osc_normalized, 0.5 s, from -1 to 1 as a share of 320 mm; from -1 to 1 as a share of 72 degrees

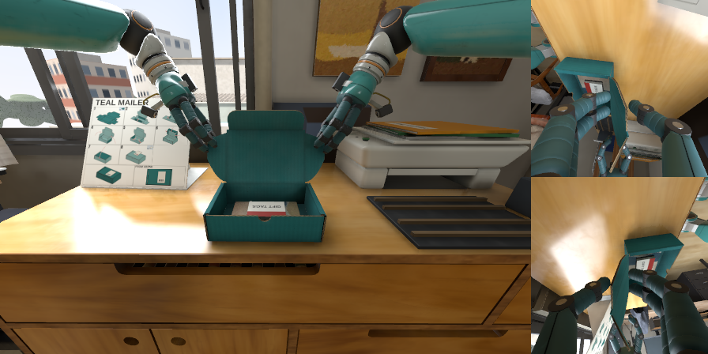R 601 -124 140, -7 50 -86, -99 5 11, 25, tips 0 -21 145, 12 20 147, -12 21 146. L 605 123 141, -8 -51 -85, 100 0 -9, 25, tips 0 21 145, 12 -20 147, -12 -20 146. Base. Head 0 23. Camera 200 0 228, 92 0 -39, 0 -100 0

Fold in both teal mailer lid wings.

[-0.010, 0.018, -0.029, -0.007, -0.003, -0.055, 0.88, 0.000, 0.024, 0.000, 0.000, -0.023, 0.000, 0.000, -0.022, 0.000, -0.010, -0.018, -0.028, 0.004, 0.000, 0.055, 0.88, 0.000, -0.019, 0.000, 0.000, 0.023, 0.000, 0.000, 0.023, 0.000, 0.000, 0.000, 0.000, 0.000, 0.000]
